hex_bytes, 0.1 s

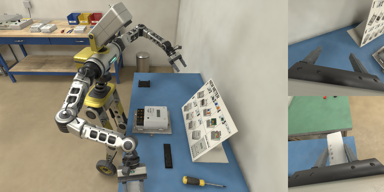R -41 727 260, 9 72 -69, -99 0 -13, 50. L 289 675 1161, 57 65 -51, -66 0 -75, 90. Base. Camera 1737, 0 64 77, 100 0 0

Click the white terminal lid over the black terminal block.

7FE7C87208E7800712A148008008008008008002E9800800800
